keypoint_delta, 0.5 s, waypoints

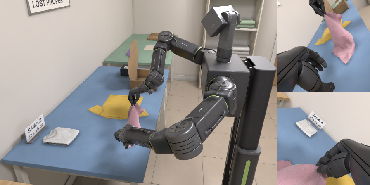R -40 632 1200, -17 98 3, -97 -17 18, 0, tips 12 35 105, 19 42 105, 3 42 106, -11 38 102, -23 40 92. L -73 704 933, -8 97 25, 29 26 -92, 35, tips 12 -16 104, 18 -63 105, 3 -64 106, -11 -63 102, -23 -65 92. Base. Camera 821, 0 42 91, 100 1 0

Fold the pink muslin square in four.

R456528525493499500493498500t507537477i496479488m502489493r500501500l500500500 L500500499501501496499499505t499501500m500500500r500501500l500501500 B500500500
